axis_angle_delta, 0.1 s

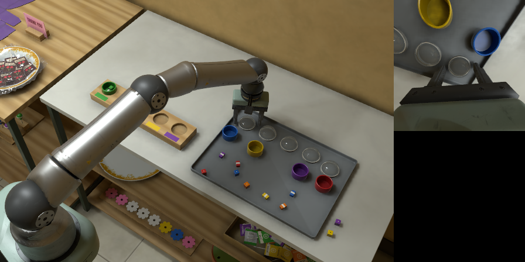R 716 -222 26, 0 0 -100, -47 89 0, 68. Base. Camera -219 -618 1181, 54 34 -77, 54 -84 1

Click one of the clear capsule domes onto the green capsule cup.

position: 0.1 0.1 -0.8; rotation: -0.51 -0.83 0.24 0.1
base: 0.0 0.0 0.0
